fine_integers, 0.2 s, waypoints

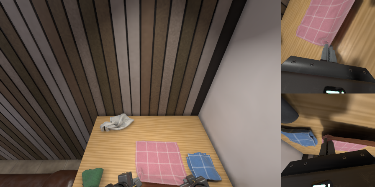R 352 -231 881, 52 2 -85, -30 94 -16, 2. L 353 18 881, 50 -44 -75, -86 -21 -46, 2. Base. Head 0 38. Camera 136 -1 1610, 79 0 -62, 0 -100 0
35176,-23064,88112,-4484,25592,-946,175,35315,1834,88067,-21670,19605,-11121,175,0,0,0,-3,6643

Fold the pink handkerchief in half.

35146,-23099,88086,-4536,25638,-809,0,35251,1897,88034,-21724,19595,-10971,0,-19,0,2,-9,6650
